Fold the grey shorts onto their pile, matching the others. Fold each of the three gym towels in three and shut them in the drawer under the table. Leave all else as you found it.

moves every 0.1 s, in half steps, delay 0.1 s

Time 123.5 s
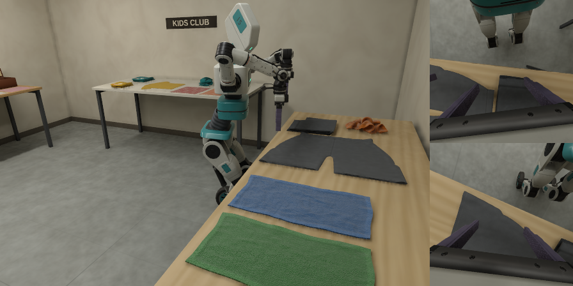C521 R576623628500600500518500598128e508526617 L600605705500600500518500598128e608549779

hold
R497492497499504498500 L501496497499502498500
R492482490496510495500 L504488494498504494500
R487472484493514494500 L505480492497506493500
R485466478493518492500 L507476491496506491500
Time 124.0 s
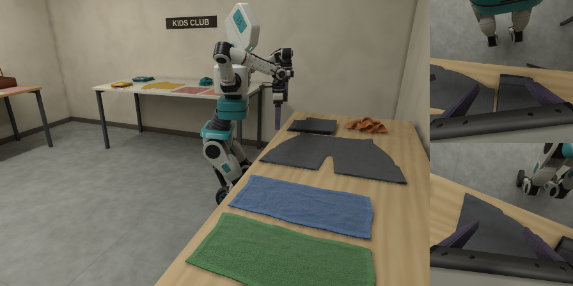C521 R574619626503600497524502597128e503525619 L601603704503600499521501598128e608547778

R484462476492520490500 L508472488496506489500
R482460475489522489500e446502517 L509470486496508489500
R478456472489524489500e445508513 L509468486495510487500
R478452470489526489500e444512511 L511466485495510487500
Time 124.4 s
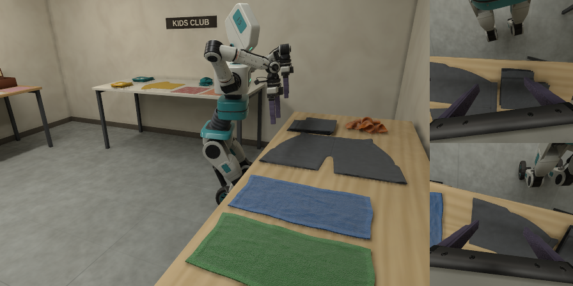C521 R570610621510599489541506591128e491525622 L603596701512599495527502596128e606543778

R477448468487526490500e446522506 L511464485494510485500
R476446466487528488500e448524510 L513462484492510486500
R475444464486530486500e451520513 L512460482492512486500
R473442463486530486500e456524508 L512458482493512483500
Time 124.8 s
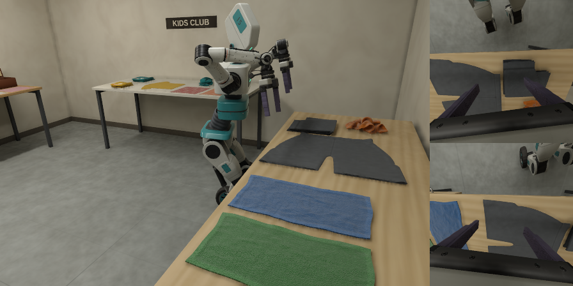C521 R566600615516596479557509581128e482528624 L605589698520597489534503594128e604540778

R473442463487530488500e463528504 L512458482493512483500
R473442463489530487500e469522508 L512458480493512483500
R474442465486530486500e472520506 L514460482494510485500
R471442464486530486500e479516506 L512460482494510485500
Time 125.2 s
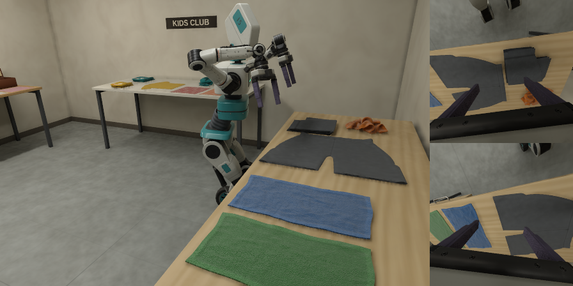C521 R559585606520591464577509563128e472535626 L608579693532593482544503590128e601534777

R474446465487528488500e486516501 L511460483492512486500
R474446467489526489500e488506507 L511462483492510486500
R476448471489526489500e487494516 L511464483494510485500
R476452471489524489500e488496513 L511466483495510487500
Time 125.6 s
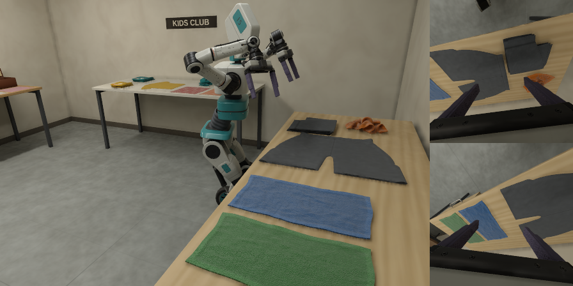C521 R553574599519586452589506545128e468536628 L611571690540588474551502586128e599531778

R478458472489522489500e496506500 L508470486496508489500
R482460475490520491500e497504499 L508472488496506489500
R483464479491518493500e498496505 L506474489496506491500
R485470482493516492500e496490512 L505478492496506491500
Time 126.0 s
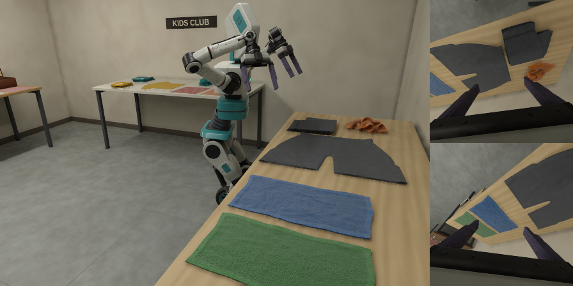C521 R549565593517581443595502530128e467537629 L612564687545584469556500583128e598529778

R489478487496512495500e495492510 L504486494
L503494497499502498500
R502500499498500501500
hold
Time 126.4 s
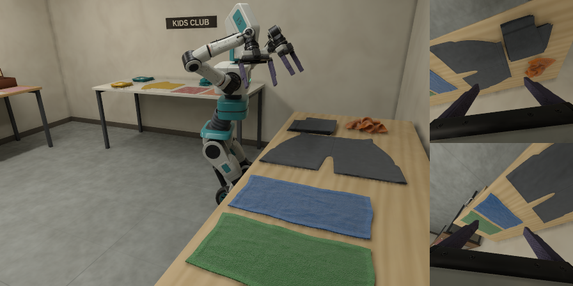C521 R547562592515579441597500525128e467536630 L613562686547582467558500582128e597529778

hold
B499500494
B497500480
R497500499 L497500499 B495500463
